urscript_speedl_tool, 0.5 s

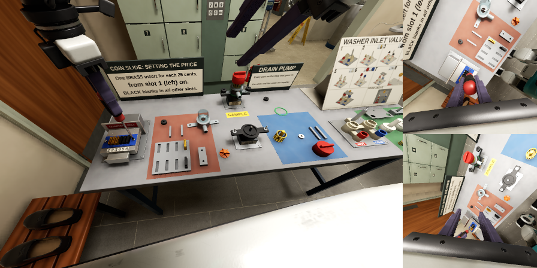R 77 101 309, -42 80 42, 33 57 -75, 54. L -244 242 289, -2 100 0, 74 1 -68, 29. Base. Head -13 52. Camera 451, 0 78 62, 100 0 0

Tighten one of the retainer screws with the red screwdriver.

speedl(in_tool([0.000, 0.000, 0.000, 0.00, 0.00, 0.00]), a=5) # right
rq_move(148) # right
speedl(in_tool([-0.005, 0.001, 0.000, 0.00, -0.01, 1.57]), a=5) # left
rq_move(255) # left
set_base([0.000, 0.000, 0.000])
set_head([0.00, 0.00])
